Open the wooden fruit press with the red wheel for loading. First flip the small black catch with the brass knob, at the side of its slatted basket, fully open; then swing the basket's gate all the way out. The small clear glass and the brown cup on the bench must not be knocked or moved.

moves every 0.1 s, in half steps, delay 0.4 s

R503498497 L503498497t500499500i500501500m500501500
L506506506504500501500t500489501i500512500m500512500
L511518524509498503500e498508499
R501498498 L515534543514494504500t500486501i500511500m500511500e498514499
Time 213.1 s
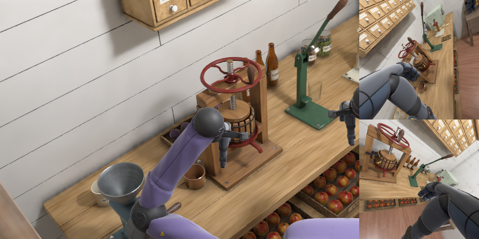C538 R585721506500600500512500599083t517489604i526592607m507592607e651698455 L499717491500600499489499401083t517511604i526408607m507408607e448727448

L521548561521492506500t500487500i500511500m500511500
L525560574527492506500t500487500i500512500m500512500
L526562578530492508500t500495500i500512500m500512500
L526562578530492508500t500496500i500505500m500505500
L526562578532490509500t500497500i500503500m500503500
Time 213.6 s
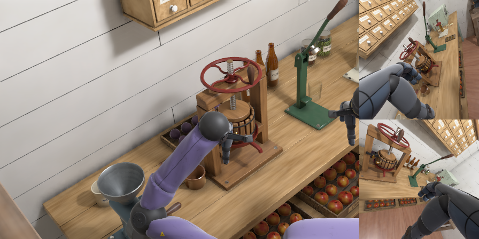C538 R585722506500600499512501599083t517489604i526592607m507592607e651698455 L501724500497600509492509401056t517495606i526423607m507423607e448730448

L524562578534490508500
L523562577536490510500t500499500i500503500m500502500
L520558573536490510500t500493499i500507498m500504499
L519554569536488510500t500497499i500503499m500502499e526540523
L516550566536488510500t499500500i500499500m500499500
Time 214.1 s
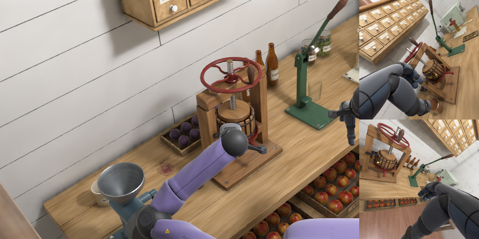C538 R585721506500600500512500599083t517489604i526592607m507592607e651698455 L507741522488593536498536407038t517487606i526433607m507433607e450740452

L515548562536490510500t500502501
L511544557536490510500
L508538552536490510500t500501500
L506534546536488510500
L505530543536488510500
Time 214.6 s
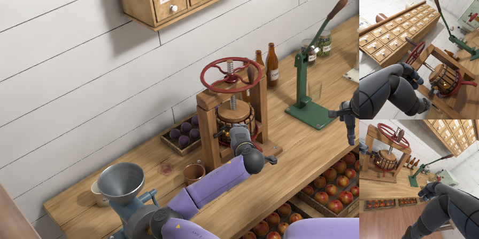C538 R585721506500600500512500599083t517489604i526592607m507592607e651698455 L511756542475575561502564423033t517484605i526435606m507435606e457751458

L503526539536490510500e539532519
L502522533536490510500
L498516528534490508500
L498512521532490509500
L498506515525492507500
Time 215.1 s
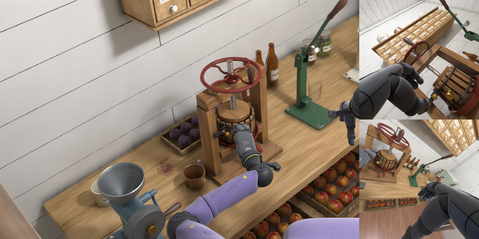C538 R585721506500600500512500599083t517489604i526592607m507592607e651698455 L512765555464552577502583445035t517485605i526435606m507435606e465760462

L498502507516496505500
L499500502509498503500
hold
hold
hold
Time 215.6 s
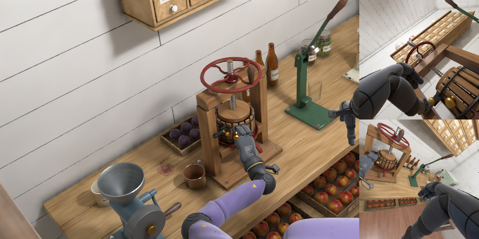C538 R585721506500600500512500599083t517489604i526592607m507592607e651698455 L512768562455527585499595470035t517485605i526435606m507435606e474767466

hold
L501494496
L501492496
hold
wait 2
L492502509
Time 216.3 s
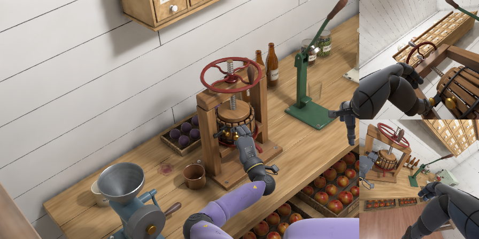C538 R585721506500600500512500599083t517489604i526592607m507592607e651698455 L511768562454524585498596472035t517485605i526435606m507435606e475768466

L486508521
L480512531
L478512536
L477508534
L482500529
L491488519501500498500
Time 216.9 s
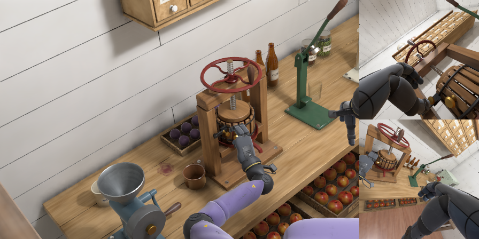C538 R585721506500600500512500599083t517489604i526592607m507592607e651698455 L509769564454524585498596472035t517485605i526435606m507435606e476768466

L497476509
L501468502503500495500e502484508
L499462498504500493500
L496460495504500493500t500498500
L493464490504500493500
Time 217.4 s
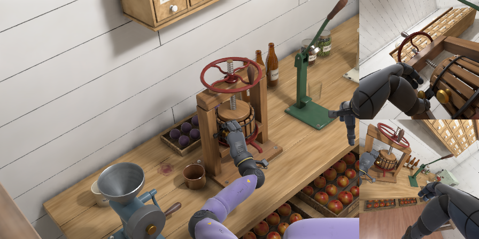C538 R585722506500600500512500599083t517489604i526592607m507592607e651698455 L504771573454524585499596473035t517485605i526435606m507435606e480768468

L490468486504500493500
L485470486504500493500t500497500
L485476486505500494500
L487482485503500495500
L487488485
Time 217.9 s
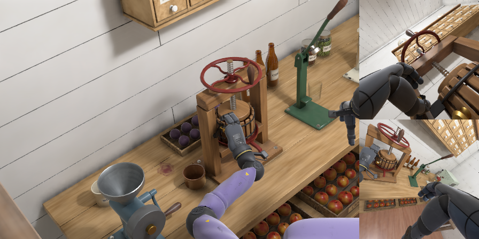C538 R585721506500600500512500599083t517489604i526592607m507592607e651698455 L503762573456524586506597476036t517486606i526435606m507435606e477764468

L490490486501500498500
L491494492
Lt496500500
L496494495t495500500
Lt494500500
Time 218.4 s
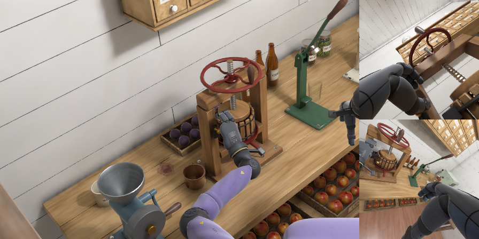C538 R585721506500600499512501599083t517489604i526592607m507592607e651698455 L500758570457525587510597478034t519484606i526435606m507435606e473763466

L497496497t494505499i500494500m500494500
L504498499497500505500t493519499i500482500m500482500
L511502501494500508500t492523498i500481500m500481500
L514510506492500509500t493523497
L518514511491502511500t498512498
L522520516491502511500t503500501
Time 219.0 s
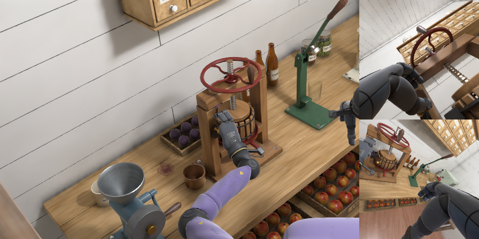C538 R586721506500600500512500599083t517489604i526592607m507592607e651698455 L500757570457524587510597478047t519490606i526428607m507428607e473763467

L520524519491502511500t504495502
L516526518491502511500t503494502e523498514
L512526517491502511500
L509522516490502509500
L508520512492502509500
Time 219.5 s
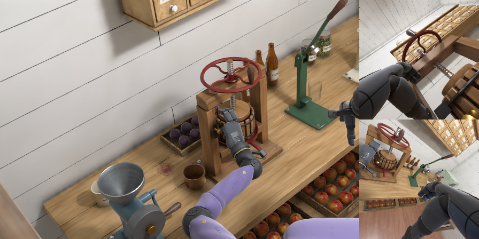C538 R585722506500600500512500599083t517489604i526592607m507592607e651698455 L503763574455527585501595470078t515508605i526415607m507415607e477764469

L505516509494500508500
L502512506494500508500
L509504503
L517498501
L522496495500502500500
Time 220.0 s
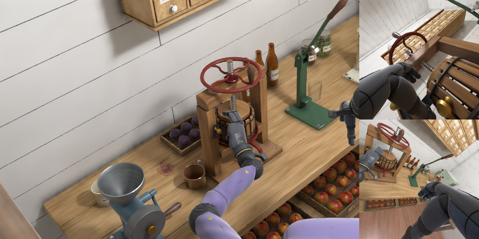C538 R585721506500600500512500599083t517489604i526592607m507592607e651698455 L505770578454529584492593463075t517505606i526415607m507415607e481764471

L522496489
L524496484502502499500
L530498480502504499500t503500500
L537498478
L542496474502504501500
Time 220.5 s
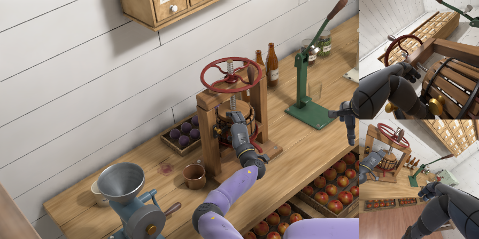C538 R585721506500600500512500599083t517489604i526592607m507592607e651698455 L509770579454530584489592462075t515505606i526415607m507415607e482764471

L554496473502506501500t500501500e516502505
L563496474502508501500t499500500
L571496480502508501500
L576498487502508501500
L579496497502508501500
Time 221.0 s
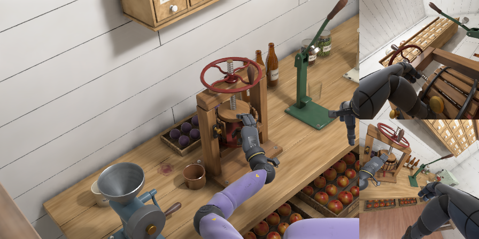C538 R585721506500600499512501599083t517489604i526592607m507592607e651698455 L519771573457528586488592463075t518505606i526415607m507415607e484766471

L576496504502508501500
L573496513502508499500e563494516
L568496519502508499500
L561496523502508501500
L551498524502508501500
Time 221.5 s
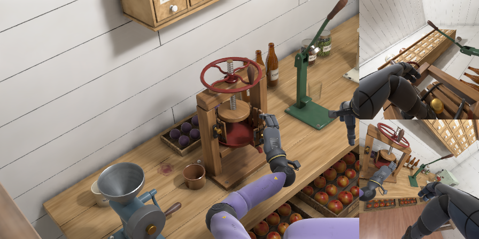C538 R585722506500600499512501599083t517489604i526592607m507592607e651698455 L537771571463526589484593466074t517505606i526415607m507415607e492767473

L541498523502506499500
L531498520502504499500
L524498518502504499500
L519496515
L514496512500502500500
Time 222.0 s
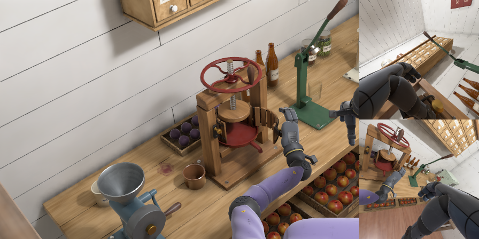C538 R586721506500600500512500599083t517489604i526592607m507592607e651698455 L555771579470524592482593470075t517505606i526415607m507415607e511766477

L511496507
L505496503
L502498501t505498501
Lt506497501
Lt507496501
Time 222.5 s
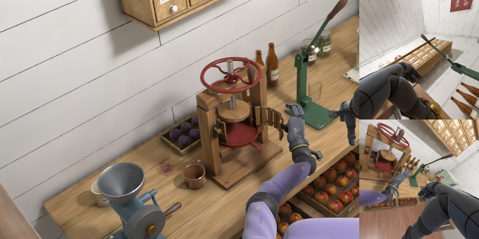C538 R586721505500600500512500599083t517489604i526592607m507592607e651698455 L559770583471524593481594470077t513507605i526415607m507415607e522764477

L501496496t508495501
L502496485t509495502
L506494471t510500501i500494500m500494500
L511494455502500499500t509503500i500493500m500493500
L512494444t501505499
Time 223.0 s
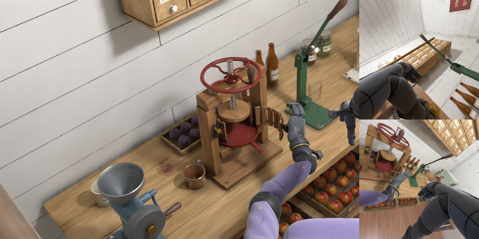C538 R585721506500600500512500599083t517489604i526592607m507592607e651698455 L559771583471524593481593470077t512507604i526415607m507415607e522764477

L519492433t496504499i500498500m500498500e465512496
L525492432
L524494440
L521494452
L515494466t499500500
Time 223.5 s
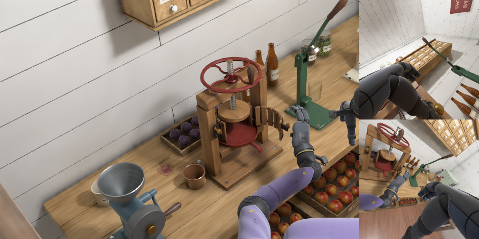C538 R586721506500600500512501599083t517489604i526592607m507592607e651698455 L562770574471524593481594470083t521510605i526408607m507408607e515767476

L511496476
hold
hold
hold
hold
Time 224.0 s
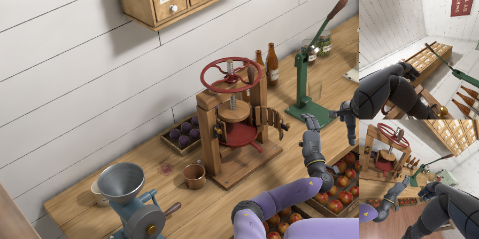C538 R586721506500600500512500599083t517489604i526592607m507592607e651698455 L568769561471523593481594471083t517511604i526408607m507408607e510770475

hold
hold
hold
hold
hold
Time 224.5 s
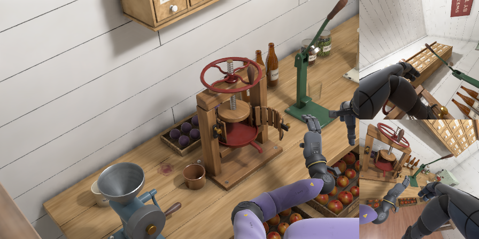C538 R586721506500600500512501599083t517489604i526592607m507592607e651698455 L568769560471523593481594471083t517511604i526408607m507408607e510770475

hold
hold
hold
hold
hold
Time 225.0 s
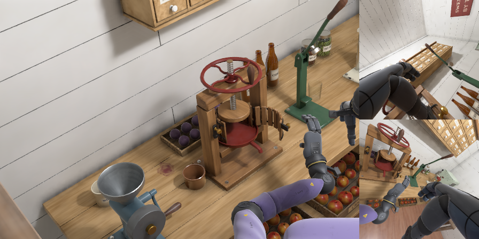C538 R586721506500600500512500599083t517489604i526592607m507592607e651698455 L568769560471523593481594471083t517511604i526408607m507408607e510770475

done
